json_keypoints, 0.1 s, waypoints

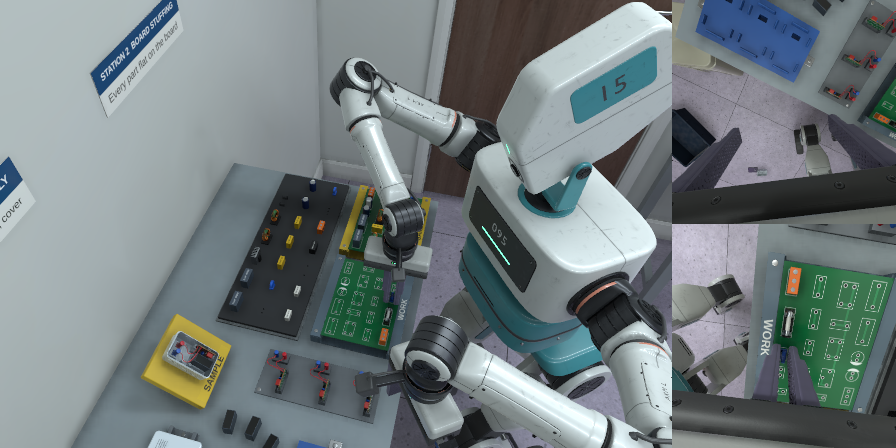R 312 -77 29, 0 0 -100, 82 -58 0, 12. L 436 251 190, 0 0 -100, 0 -100 0, 128. Base. Camera 659 508 1040, -23 -62 -75, -94 34 0
{"right": {"points": [311.8, -77.3, 148.7, 299.1, -68.0, 28.7, 325.0, -86.2, 28.7]}, "left": {"points": [436.1, 250.7, 310.0, 436.2, 176.6, 190.1, 436.0, 324.6, 190.0]}, "base": [0.0, 0.0, 0.000]}

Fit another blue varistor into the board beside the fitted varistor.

{"right": {"points": [312.0, -77.0, 150.7, 299.0, -68.2, 30.7, 325.1, -86.1, 30.7]}, "left": {"points": [436.4, 251.0, 310.1, 436.5, 176.9, 190.1, 436.3, 324.9, 190.0]}, "base": [-0.6, 0.0, 0.000]}
